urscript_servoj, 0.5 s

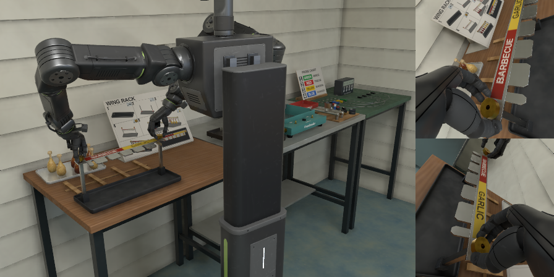R joints 110 0 -142 108 9 -9 102, 393 85 1040, 0 0 -100, 20 98 0, 19, tips 13 24 104, 20 55 105, 5 56 105, -8 33 51, -18 33 45. L joints 39 105 -79 115 121 -20 -53, 335 424 1041, -2 0 -100, -82 57 2, 36, tips 13 -15 105, 20 -63 105, 5 -64 105, -8 -34 54, -18 -32 50. Torso joints 907. Base. Camera -999 740 1534, 80 -51 -32, -54 -84 -2
servoj([1.9145, 0.0000, -2.4743, 1.8800, 0.1567, -0.1528, 1.7856]) # right
rq_move(194) # right
set_thumb([0.013, 0.024, 0.104]) # right
set_index([0.020, 0.055, 0.105]) # right
set_middle([0.005, 0.056, 0.105]) # right
set_ring([-0.008, 0.033, 0.051]) # right
set_little([-0.018, 0.033, 0.045]) # right
servoj([0.6872, 1.8255, -1.3827, 2.0150, 2.1171, -0.3481, -0.9242]) # left
rq_move(140) # left
set_thumb([0.013, -0.015, 0.105]) # left
set_index([0.020, -0.063, 0.105]) # left
set_middle([0.005, -0.064, 0.105]) # left
set_ring([-0.008, -0.034, 0.054]) # left
set_little([-0.018, -0.032, 0.050]) # left
set_torso([0.907])
set_base([0.000, 0.000, 0.0000])

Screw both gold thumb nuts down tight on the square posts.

servoj([1.8826, 0.0039, -2.4075, 1.9824, 0.4230, -0.5266, 1.8341]) # right
rq_move(241) # right
set_thumb([0.014, 0.044, 0.097]) # right
set_index([0.018, 0.045, 0.102]) # right
set_middle([0.004, 0.046, 0.102]) # right
set_ring([-0.008, 0.033, 0.049]) # right
set_little([-0.018, 0.034, 0.043]) # right
servoj([0.7311, 1.8611, -1.4662, 2.1565, 0.9322, -0.2463, 0.5265]) # left
set_ring([-0.008, -0.034, 0.055]) # left
set_torso([0.908])
set_base([0.000, 0.000, -0.0001])
